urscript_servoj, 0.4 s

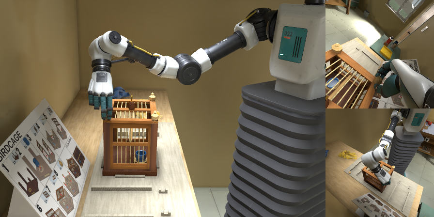R joints 52 18 63 48 -101 -62, 599 -289 244, 0 0 -100, 43 90 0, 17, tips 15 31 124, 24 63 125, 6 63 125, -10 41 64, -21 39 58. Torso joints 446. Base. Camera 1000 589 621, -55 -76 -34, -82 57 5
servoj([0.9133, 0.3125, 1.0916, 0.8346, -1.7690, -1.0809])
rq_move(211)
set_thumb([0.015, 0.031, 0.124])
set_index([0.024, 0.063, 0.125])
set_middle([0.006, 0.063, 0.125])
set_ring([-0.010, 0.041, 0.064])
set_little([-0.021, 0.039, 0.058])
set_torso([0.446])
set_base([0.000, 0.000, 0.0000])

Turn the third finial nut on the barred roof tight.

servoj([0.6689, 0.2367, 1.5020, 0.4266, -1.5612, -0.2835])
rq_move(252)
set_thumb([0.018, 0.055, 0.115])
set_index([0.022, 0.049, 0.121])
set_middle([0.006, 0.051, 0.120])
set_ring([-0.010, 0.041, 0.060])
set_little([-0.020, 0.041, 0.054])
